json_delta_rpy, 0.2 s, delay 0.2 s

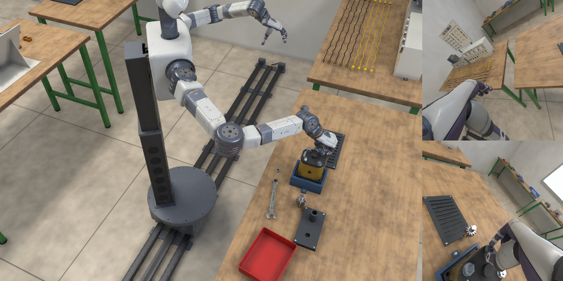R 615 -481 184, -1 -1 -100, 99 -13 -1, 4, tips 16 34 124, 16 60 125, 7 45 63, -10 42 56, -22 42 51. L 590 205 298, 0 0 -100, -100 0 0, 96, tips 15 12 123, 21 -106 124, 4 -106 125, -13 -107 122, -28 -104 102. Base. Camera 9 -1438 1372, 9 68 -73, 99 -17 -3

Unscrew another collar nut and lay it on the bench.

{"right": {"position": {"x": 0.0, "y": -0.5, "z": 0.4}, "rotation": {"roll": -0.3, "pitch": 0.0, "yaw": 17.3}, "grip": 0.00}}
